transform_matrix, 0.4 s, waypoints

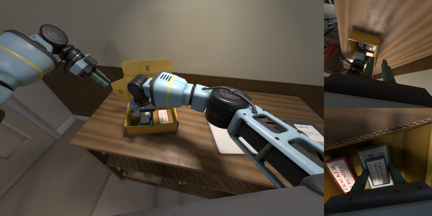R 571 37 27, 1 0 -100, 1 100 0, 59. L 659 196 204, -5 -57 -82, 100 -3 -5, 23. Base. Head -7 46. Camera 198 -10 481, 69 -8 -72, -12 -99 0
right matrix: -1.000 0.014 0.015 0.571 0.014 1.000 -0.001 0.037 -0.015 0.000 -1.000 0.027; gripper: 0.059
left matrix: -0.007 0.999 -0.054 0.659 0.821 -0.025 -0.570 0.196 -0.571 -0.048 -0.820 0.204; gripper: 0.023
base: 0.000 0.000 0.000
head: -0.119 0.800

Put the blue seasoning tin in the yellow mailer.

right matrix: -1.000 0.014 0.013 0.570 0.014 1.000 -0.007 0.036 -0.013 -0.007 -1.000 0.049
left matrix: -0.007 0.999 -0.054 0.659 0.821 -0.025 -0.571 0.196 -0.571 -0.048 -0.819 0.205
